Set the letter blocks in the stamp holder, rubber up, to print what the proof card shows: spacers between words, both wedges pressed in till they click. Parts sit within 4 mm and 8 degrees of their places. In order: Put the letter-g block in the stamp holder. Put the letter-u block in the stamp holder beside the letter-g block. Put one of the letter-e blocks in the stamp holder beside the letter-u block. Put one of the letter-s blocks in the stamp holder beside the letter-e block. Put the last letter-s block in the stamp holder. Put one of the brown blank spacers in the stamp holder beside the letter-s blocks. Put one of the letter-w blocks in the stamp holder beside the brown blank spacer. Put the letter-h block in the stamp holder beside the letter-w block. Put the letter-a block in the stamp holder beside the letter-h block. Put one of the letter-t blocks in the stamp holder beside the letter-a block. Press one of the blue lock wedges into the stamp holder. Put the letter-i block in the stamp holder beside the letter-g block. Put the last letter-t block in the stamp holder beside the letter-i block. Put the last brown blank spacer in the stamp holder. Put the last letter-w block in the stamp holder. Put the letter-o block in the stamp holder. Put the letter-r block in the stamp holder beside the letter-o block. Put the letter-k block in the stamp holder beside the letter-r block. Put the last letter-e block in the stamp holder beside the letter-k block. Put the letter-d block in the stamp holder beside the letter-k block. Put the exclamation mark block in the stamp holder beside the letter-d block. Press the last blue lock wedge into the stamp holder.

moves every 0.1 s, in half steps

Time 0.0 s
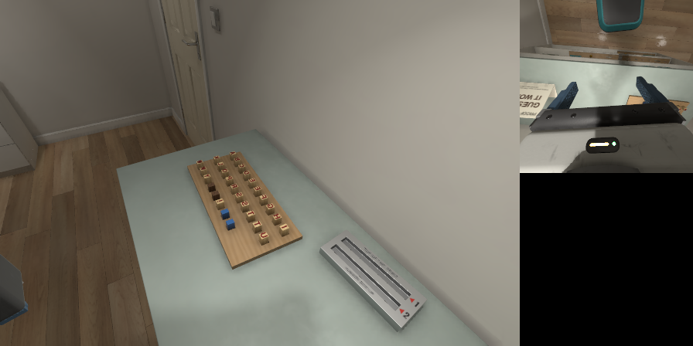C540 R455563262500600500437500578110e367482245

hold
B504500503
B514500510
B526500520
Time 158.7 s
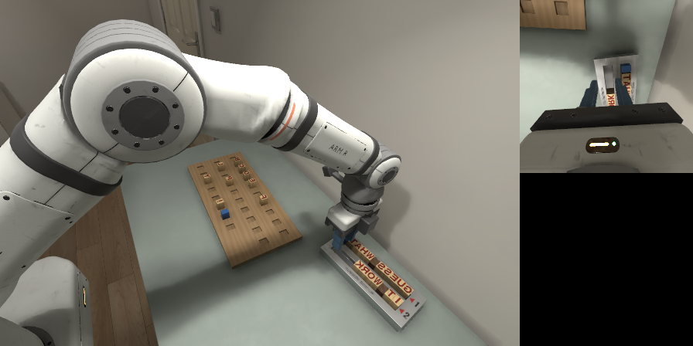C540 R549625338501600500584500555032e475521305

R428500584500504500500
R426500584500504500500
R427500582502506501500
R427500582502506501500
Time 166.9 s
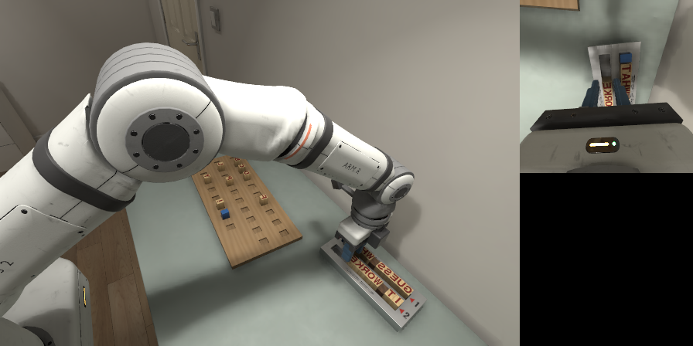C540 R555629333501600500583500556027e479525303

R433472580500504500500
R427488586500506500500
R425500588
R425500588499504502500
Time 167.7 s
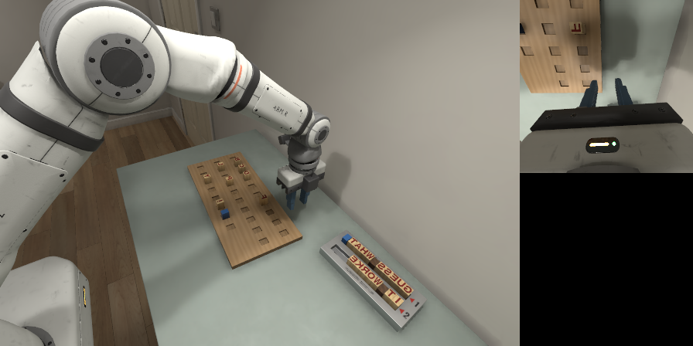C540 R526625368500600500586500551032e463518319

R424498590500506500500
R425500588
R427500588502504501500
R427500588501504503500
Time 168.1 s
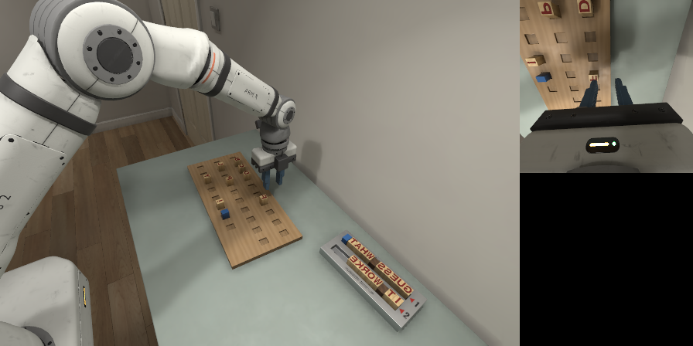C540 R511625386501600500588500548032e456519328

R425500586501506503500
R428504584
R438512573500504500500
R451518558500504500500
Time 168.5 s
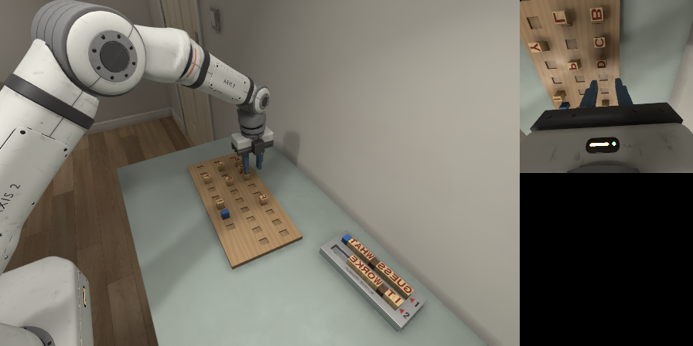C540 R497626403500600500589500545032e450523337

R470524535
R486520517
R496512505
hold
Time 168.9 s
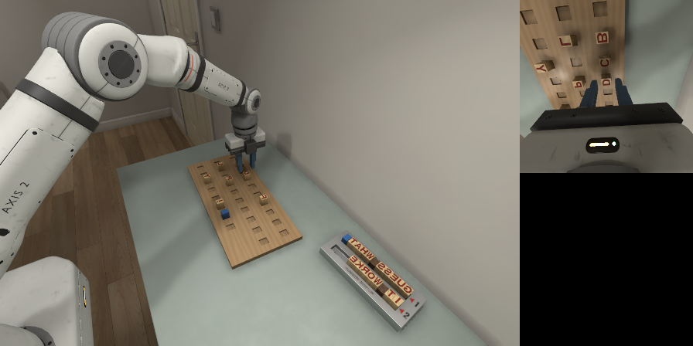C540 R493630408500600499590501544032e448526341

R500500500
hold
R501502498
R500512500
R500524500500500500496
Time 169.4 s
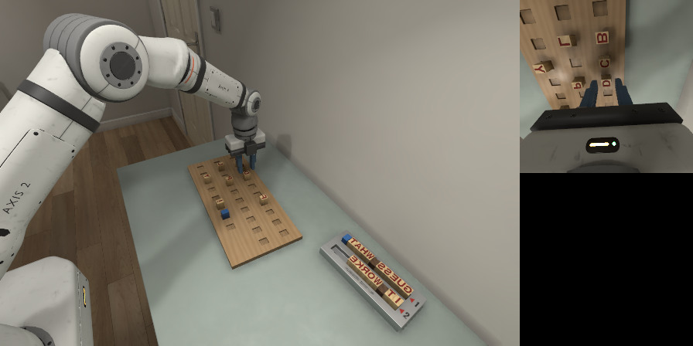C540 R493632408500600500590500544032e449527341

R500530500
R498526499
R498514499
R500504500
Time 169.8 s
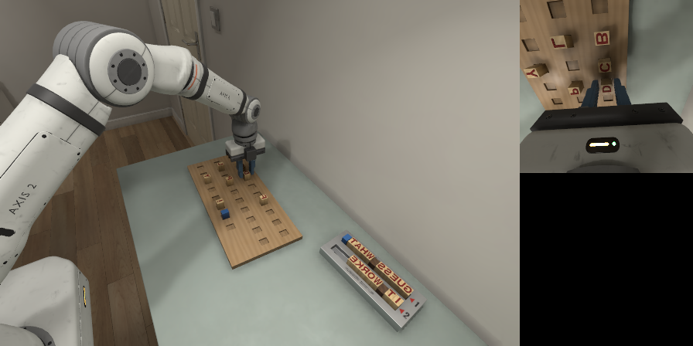C540 R493636408500600500590501544028e449529342

hold
R500500500500500500484
hold
hold
hold
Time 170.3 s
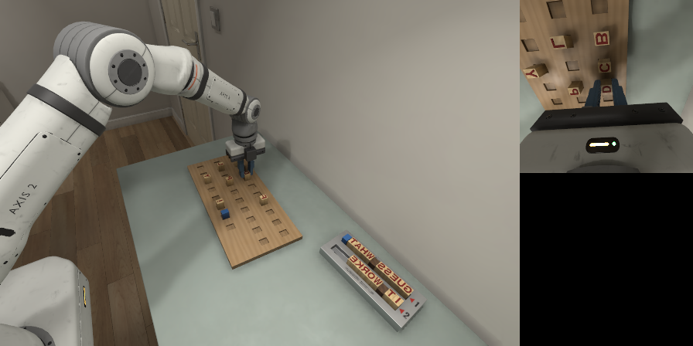C540 R493636408500600500590501544019e449529343

hold
hold
R500490500
R500474500500500500490
R506450494
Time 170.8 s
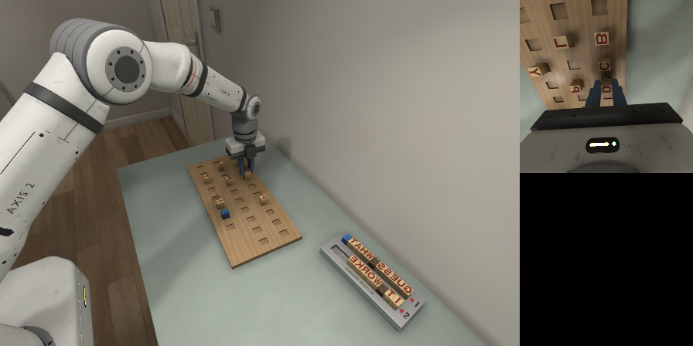C540 R493633408500600500590500544019e449528342

R514426481500498500500
R533428462500496500500
R553452437500496500500
R570482417500496500500
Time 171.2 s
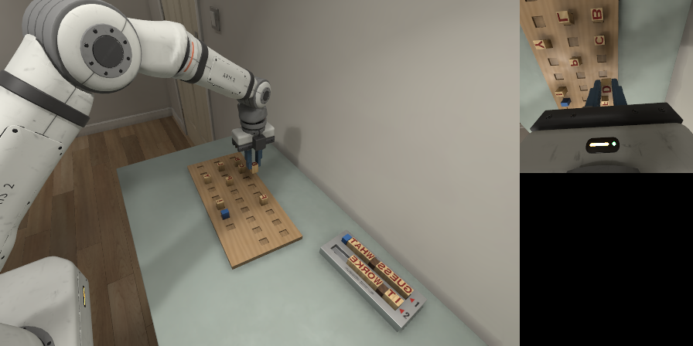C540 R501621399500600500589500546019e450521335

R576494408500496500500
R576498408498494499500
R576498410
R576500410498496499500
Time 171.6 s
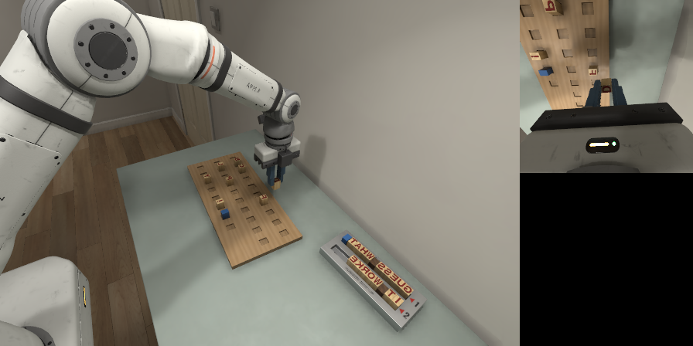C540 R516621380500600500587500549019e457517325

R576500408501496498500
R576500408501494498500
R576500410
R576500410498496499500
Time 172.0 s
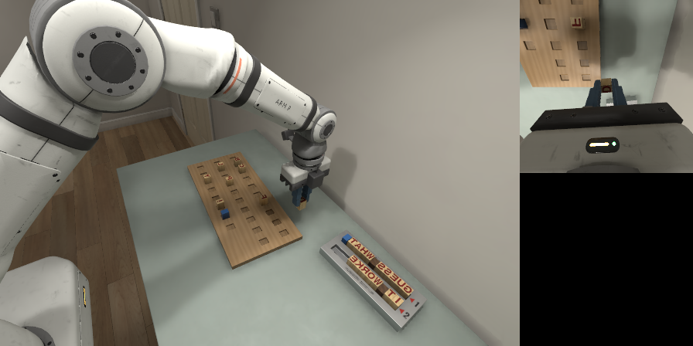C540 R532621362500600500585500552019e464517316

R576500410498496499500
R576500410500494500500
R576500410
R568506416500496500500
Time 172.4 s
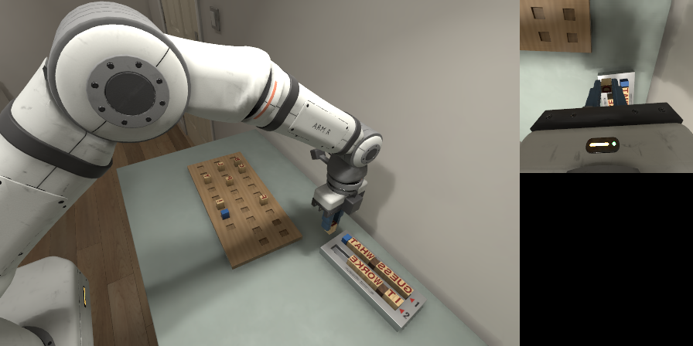C540 R547621343500600500584500555019e472519308

R557514430499496497500
R540522452499496497500
R522522475
R509518490
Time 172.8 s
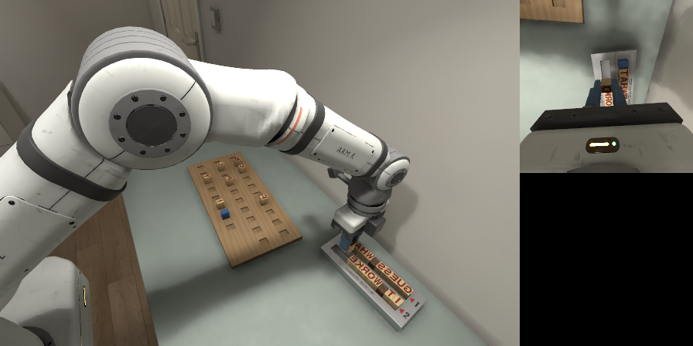C540 R554625335501600500582500557019e477523303

R503508497500500500500
hold
hold
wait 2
R497512501
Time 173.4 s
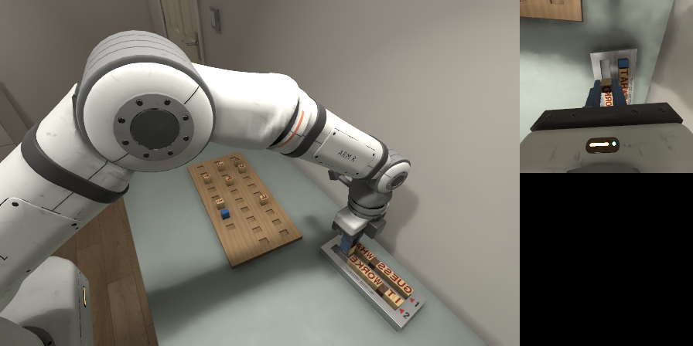C540 R554626334500600500582500557019e478524303

R497526501
R500532500
R501528498
R501524498
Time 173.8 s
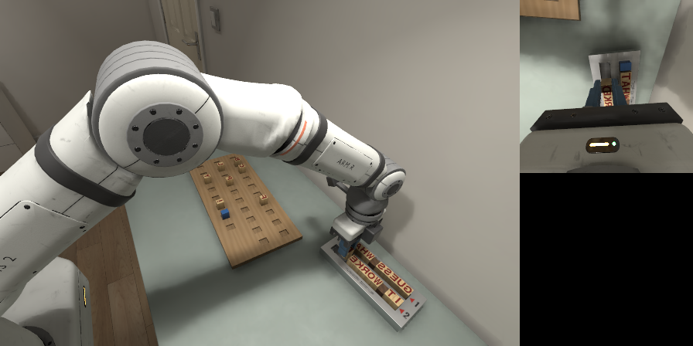C540 R554631334500600500582500557019e479526304

R500522500
R501516498
R501512496
hold
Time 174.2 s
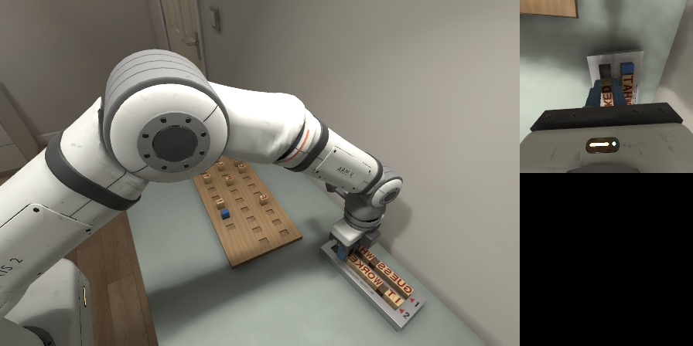C540 R554635334501600500582500557019e481528304

R501502498
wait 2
R500500500500500500510
R500500500500500500504
hold
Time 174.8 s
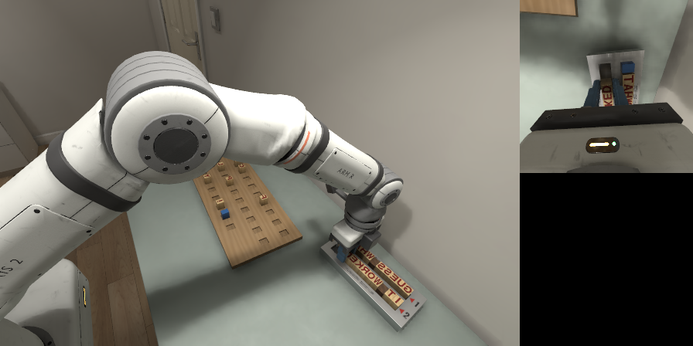C540 R554635334500600500582500557025e481528304

R500500500
R498488499500500500504
R497466501
R477450512
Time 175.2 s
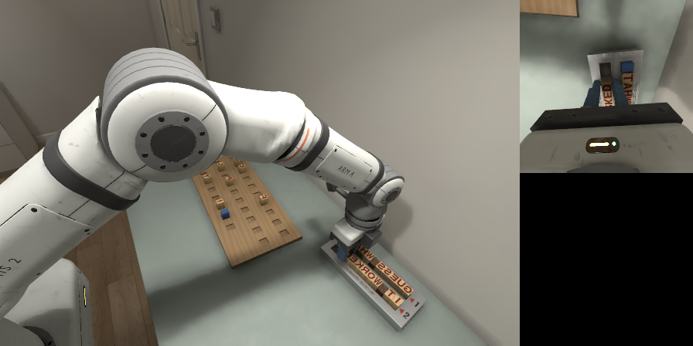C540 R554633334500600500582500557023e480527304

R445450529500502500500
R416464543500504500505
R402482551500506500500
R397496554500506500500
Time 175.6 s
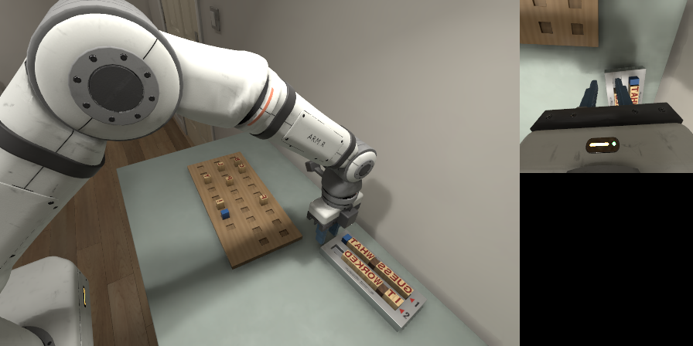C540 R540625342501600500584499555032e470516306

R397500556499506502500
R395498555499506502500
R396498554
R396500554502504501500
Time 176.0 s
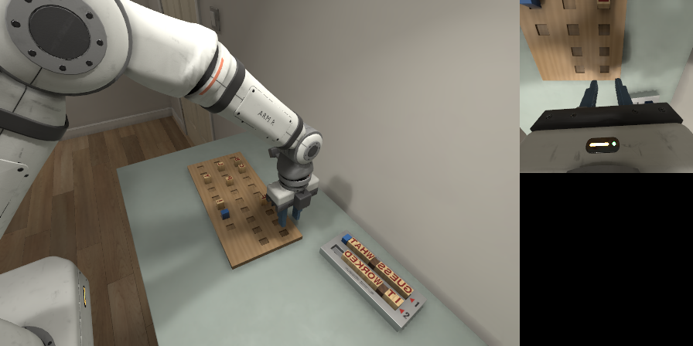C540 R519625353501600500586500551032e459509311

R396500554502506501500
R396500554499506502500
R397498556499506502500
R397500556
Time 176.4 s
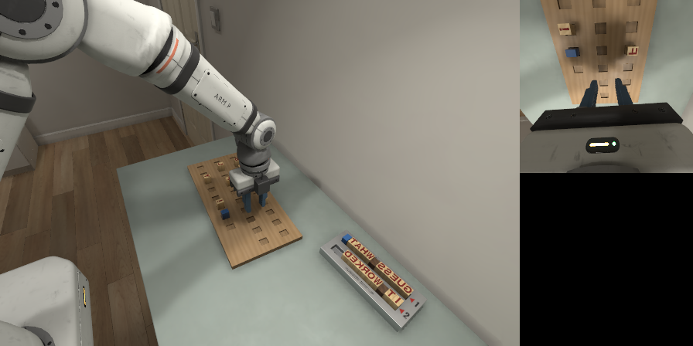C540 R498625364500600500588500548032e448505316

R397500554502504501500
R406506548499506502500
R420514542499506502500
R445522529
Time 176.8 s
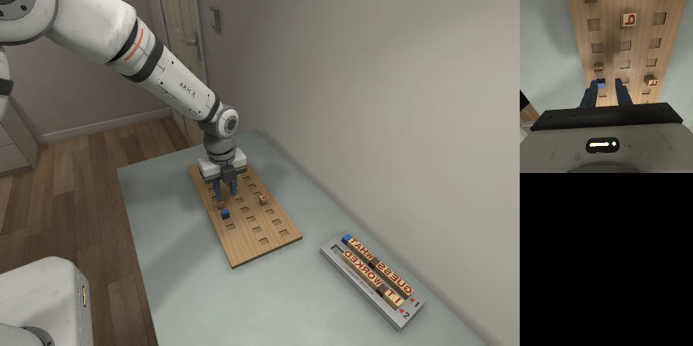C540 R479627375500600499590500545032e439504321

R470524516502502501500
R487518507
hold
R500502500
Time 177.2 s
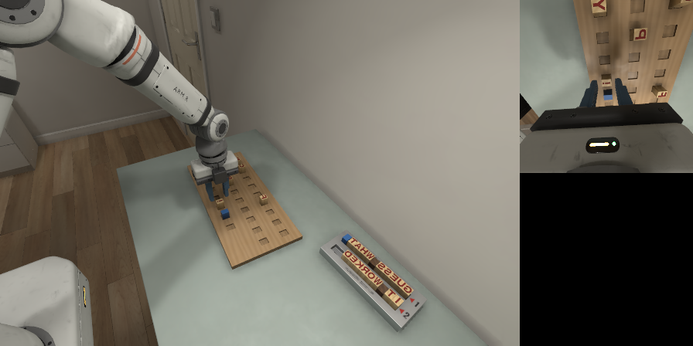C540 R475630377500600500590500544032e438505324

hold
hold
R500514500
R500526500500500500496
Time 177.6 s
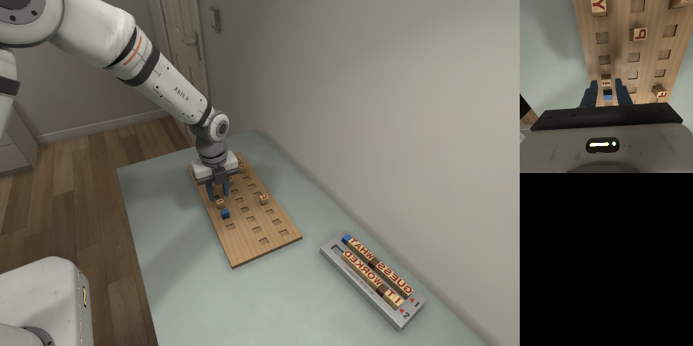C540 R475631377500600500590500544032e439505324

R501530498
R500524500
R501514498
R500506500
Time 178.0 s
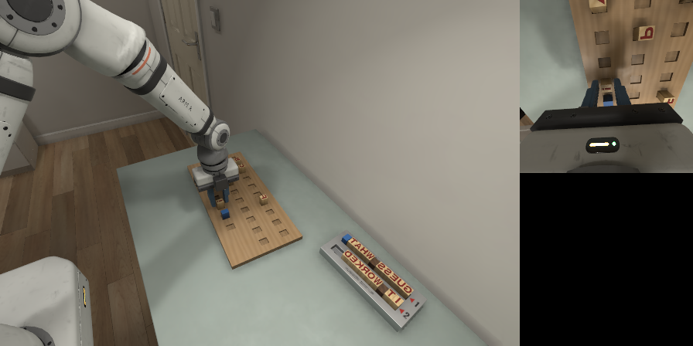C540 R475636377500600500590500544028e440508327

hold
R498500499500500500484
hold
R500498500
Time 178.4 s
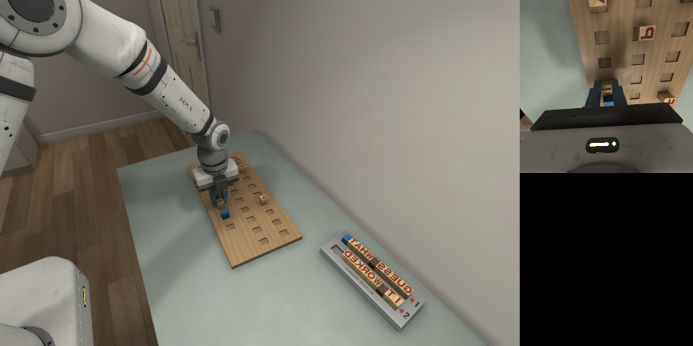C540 R475636377500600500590500544019e440508327

hold
R500496500
R500482500500500500490
R503462499
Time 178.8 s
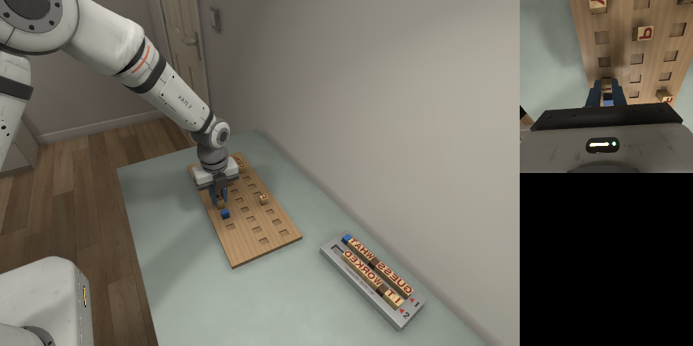C540 R475634377500600500590500544019e440507326

R515436492500498500500
R533424483500496500500
R564440470500494500500
R589468456500494500500
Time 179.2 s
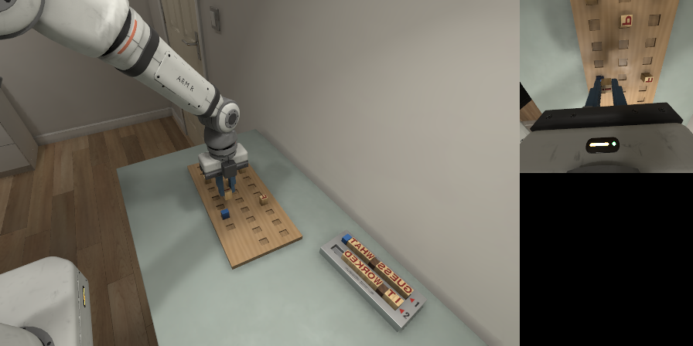C540 R484621372500600500588500547019e439502319

R606492447500494500500
R609498446
R609500446499496497500
R608500448499494497500
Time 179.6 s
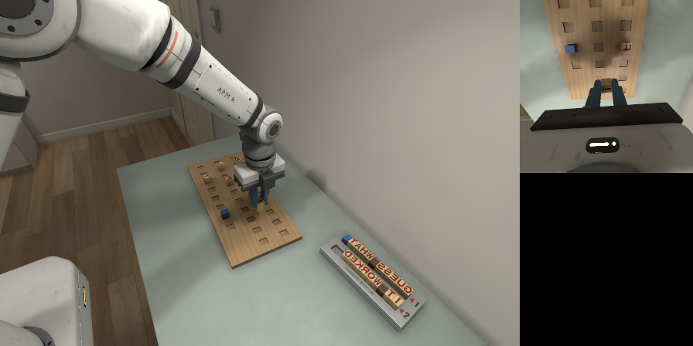C540 R506621361500600500587500549019e449504314

R609500446499494497500
R607500445500494500500
R606500447500494500500
R608500448
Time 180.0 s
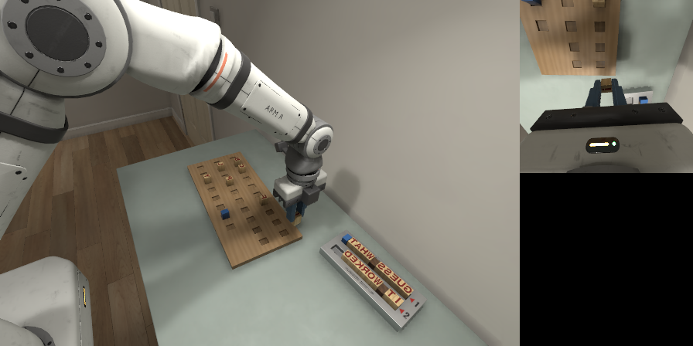C540 R528621350499600500585500553019e461510309

R606500447499496497500
R604502446499494497500
R591510455501494498500
R574518464501496498500
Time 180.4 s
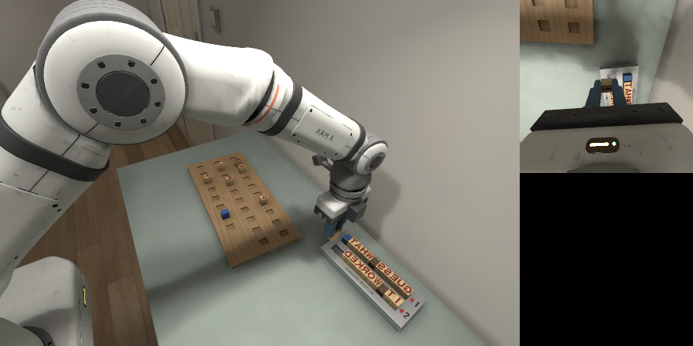C540 R547622340500600500583500556019e472518305

R544524478
R521522488
R506514495
R500504500500498500500
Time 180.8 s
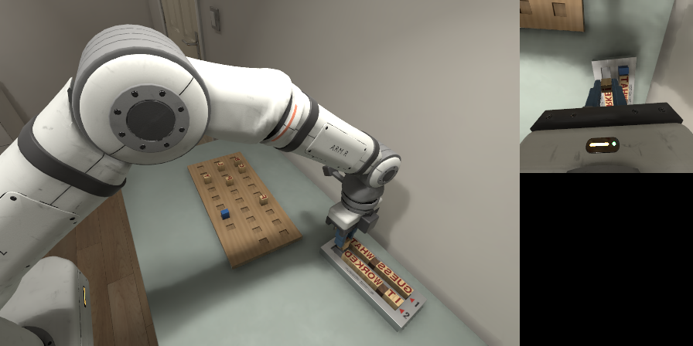C540 R552626338501600500583499556019e477523305

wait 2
R500500500
hold
R500508500
R498520499
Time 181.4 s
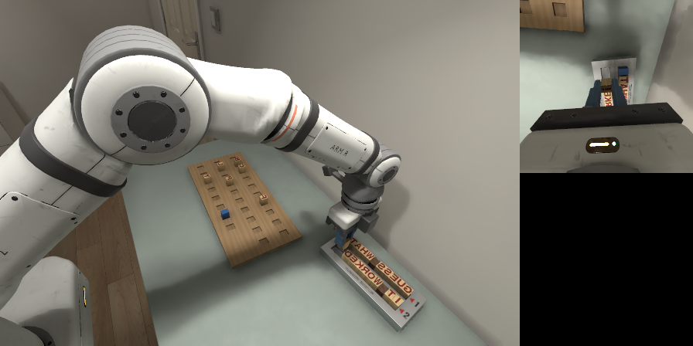C540 R552626338501600500582499557019e477523305

R498528499
R500526500
R500524500
R501524498
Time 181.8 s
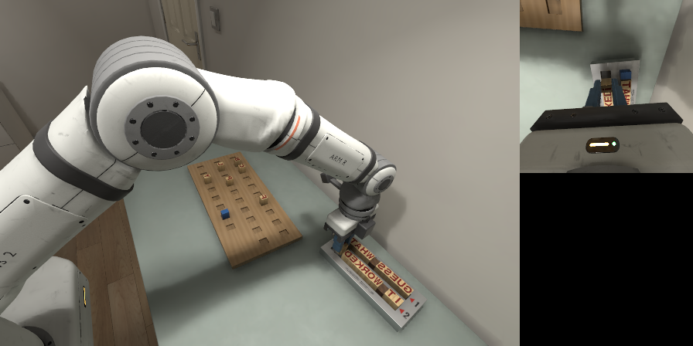C540 R552632338500600500582500557019e478526305

R501520498
R503514497
R503508497
hold
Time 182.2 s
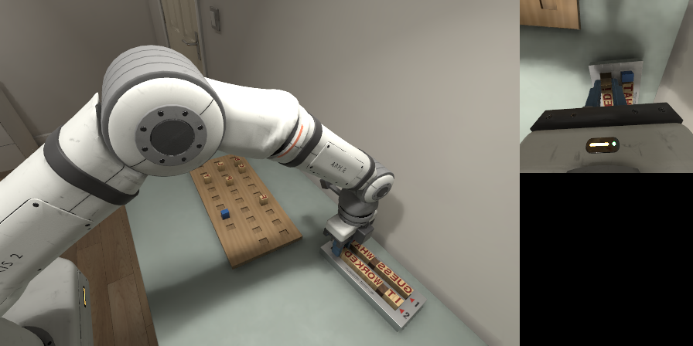C540 R552635337500600500582499557019e480527306

hold
hold
R498502499500500500510
R498502499500500500504
hold
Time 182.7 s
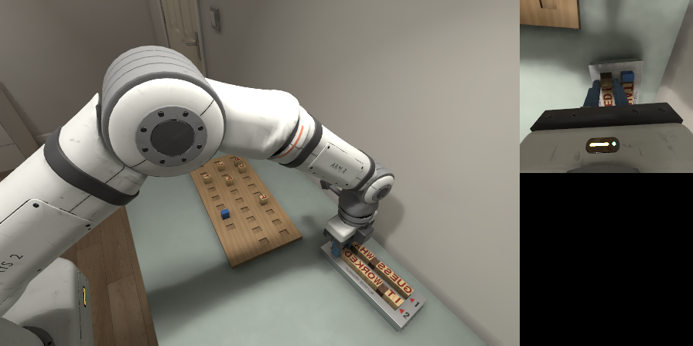C540 R552635337500600500582499557023e480527306

R500500500
R500486500500500500504
R497464501
R476450509500502500500
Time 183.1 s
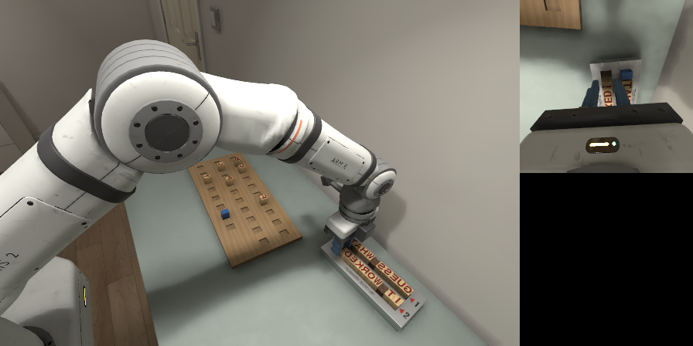C540 R552631337500600500582499557027e479526305

R442450524500504500500
R412464535500506500505
R397482541500506500500
R390494544499506502500
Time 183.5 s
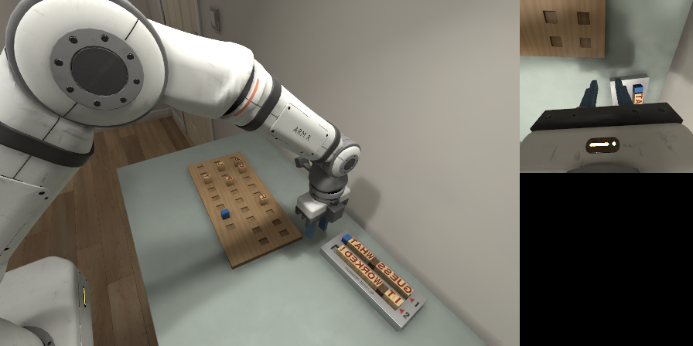C540 R534625345501600500584499554032e468515307

R390500545499506502500
R390500545499506502500
R390500545500506500500
R392498546500506500500
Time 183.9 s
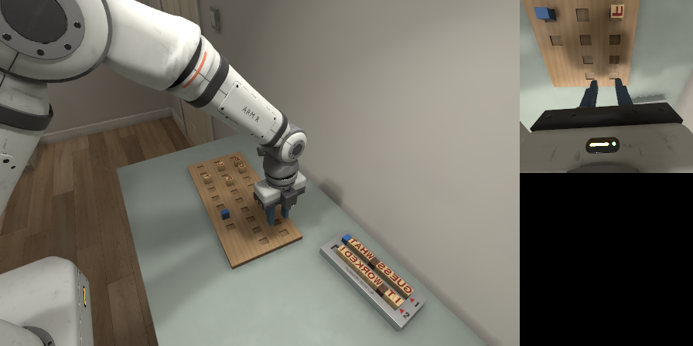C540 R512625354501600500587499550032e456507311

R390498545501506503500
R390500544501506503500
R392500544499506502500
R402506541499506502500
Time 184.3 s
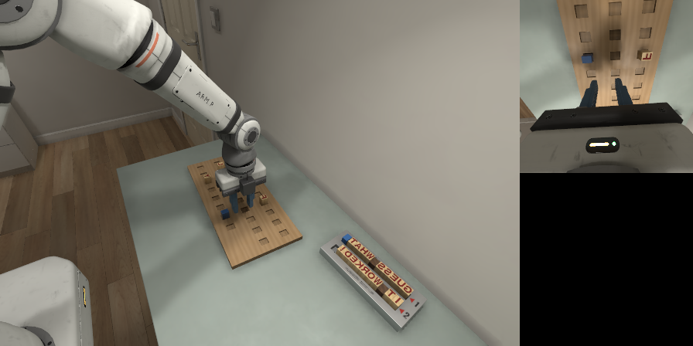C540 R490625364500600499589500546032e445503315

R416514535499506502500
R440522523
R467524513
R487518507502502501500
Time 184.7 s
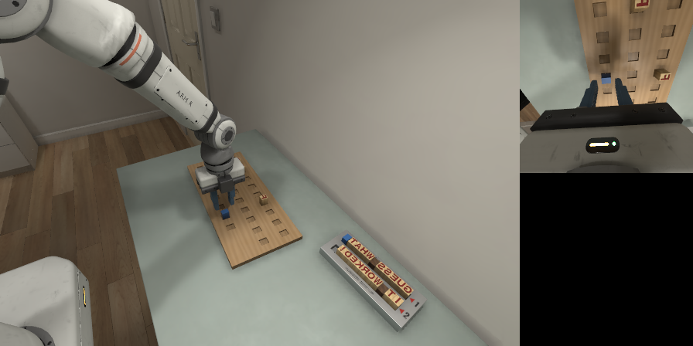C540 R479630368500600499590500544032e440502319

R497510501
hold
hold
hold
R500512500
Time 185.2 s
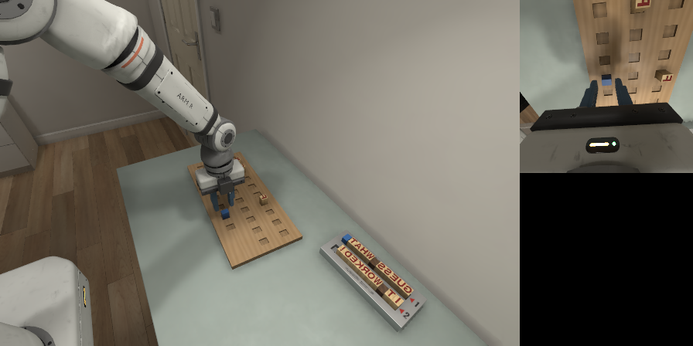C540 R479630368500600500590500543032e440503319

R500526500500500500496
R500532500
R500526500
hold
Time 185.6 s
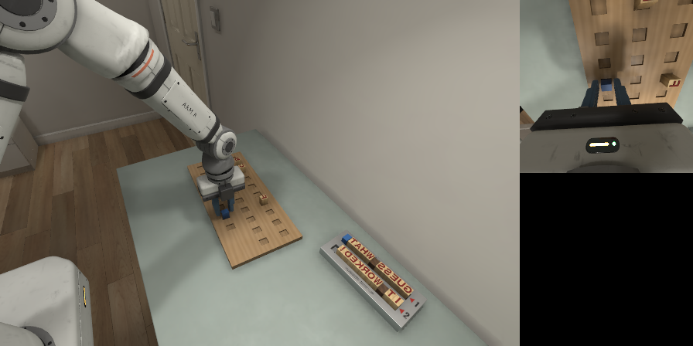C540 R479636368500600500590500543028e442505322

R500504500
hold
R501500498500500500484
hold
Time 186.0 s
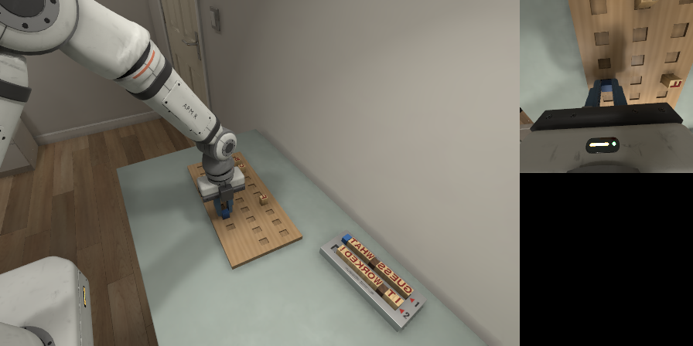C540 R479636368500600500590500543019e443506322

hold
hold
R500492500
R499476502500500500490
R504454499500498500500
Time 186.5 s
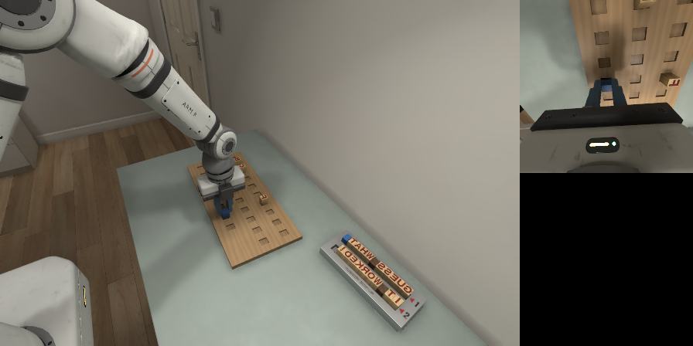C540 R479635368500600500590500543019e442505321

R512432495500496500500
R536430484500494500500
R566448475500494500500
R592474466
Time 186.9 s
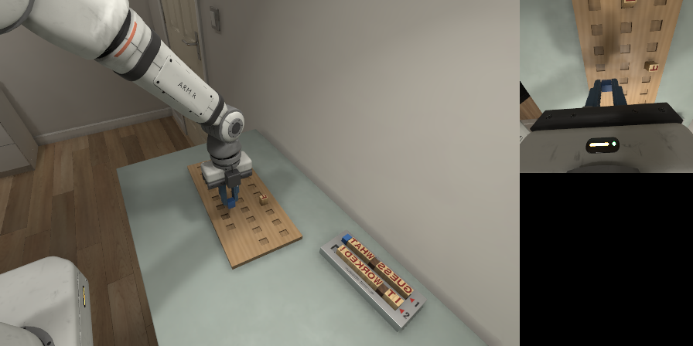C540 R486622365500600500588500547019e441500314

R602492462498496499500
R604500461498494499500
R604500461501494498500
R604500461501494498500
